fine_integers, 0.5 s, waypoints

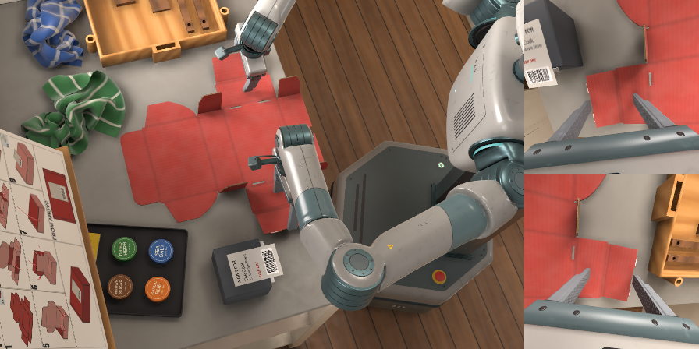R 657 -111 39, 8 -21 -98, 38 -90 22, 100. L 506 254 39, -9 21 -97, 37 -90 -23, 99. Base. Camera 672 849 1616, -6 -39 -92, -99 -11 11
65730,-11109,3923,28650,5736,589,10001,50593,25428,3895,-28602,-5690,658,9912,0,0,0

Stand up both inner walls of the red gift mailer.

66283,-12565,3843,30126,6027,229,10002,49908,26850,3787,-30110,-5993,202,9913,-1,6,-6
